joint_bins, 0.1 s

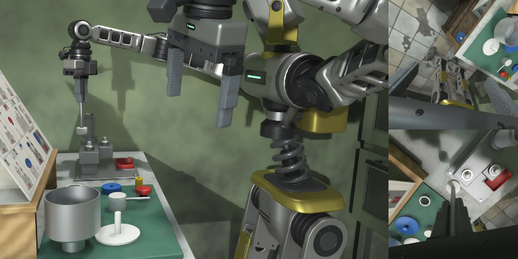R joints 109 48 -101 66 100 -98 55, 531 -365 268, 0 1 -100, -61 -79 -1, 9. L joints 146 72 -124 93 -58 104 -136, 380 375 351, 0 -25 -97, 34 -91 24, 110. Torso joints 475. Base. Camera 544 894 416, -29 -94 -19, -96 29 4

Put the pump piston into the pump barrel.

131 130 130 117 125 121 107 0 128 128 128 128 128 128 128 255 128 128 128 128
